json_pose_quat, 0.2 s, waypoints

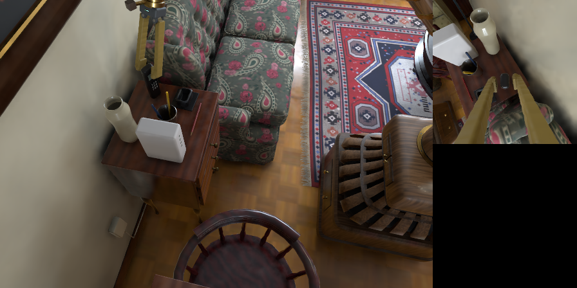R 1118 1 889, 16 39 -91, 93 -37 0, 49. Camera 707 655 1647, 12 -47 -88, -98 -22 -2
{"arm": {"position": [1.118, 0.001, 0.889], "rotation": [0.121, -0.809, -0.547, -0.179], "gripper": 0.049}}

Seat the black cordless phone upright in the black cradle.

{"arm": {"position": [1.119, 0.003, 0.885], "rotation": [0.120, -0.809, -0.546, -0.180]}}
